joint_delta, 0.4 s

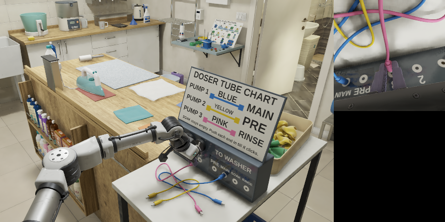R joints -78 96 90 72 -87 -64 -18, 809 449 61, 47 18 -87, -36 93 0, 13. Torso joints 598. Camera 411 -353 736, 30 84 -45, 94 -34 0

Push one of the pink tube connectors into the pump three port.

R518496498471499499513487
